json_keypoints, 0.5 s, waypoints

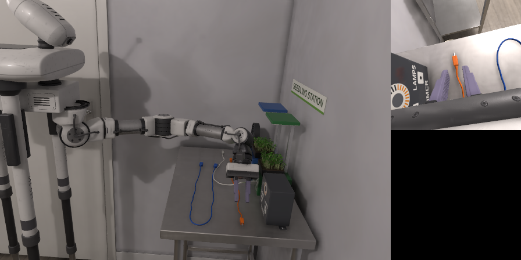R 870 -180 68, -4 -60 -80, -100 6 0, 27. Camera 657 -1081 612, 4 95 -32, 100 -2 5
{"arm": {"points": [874.5, -107.2, 163.2, 893.6, -180.9, 67.6, 846.9, -178.2, 67.7]}}

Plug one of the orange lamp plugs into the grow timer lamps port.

{"arm": {"points": [874.0, -144.8, 112.8, 892.4, -218.7, 17.2, 845.8, -215.6, 17.3]}}
